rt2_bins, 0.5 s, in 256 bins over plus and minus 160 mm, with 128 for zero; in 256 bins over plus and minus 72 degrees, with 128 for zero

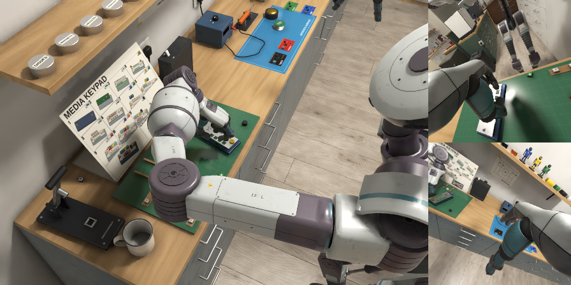R 327 -561 405, 0 0 -100, 100 -9 0, 119, tips 21 -14 152, 30 130 154, 6 130 155. L 633 -99 73, 0 1 -100, 96 28 0, 12, tips 25 -35 134, 26 -81 136, 8 -54 93. Camera 261 696 1097, 27 -58 -77, -90 -43 1

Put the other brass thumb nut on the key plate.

0 128 128 128 128 128 128 0 128 128 128 128 128 128 128 128 128 167 155 128 128 128 193 228 128 128 128 128 128 128 128 128 128
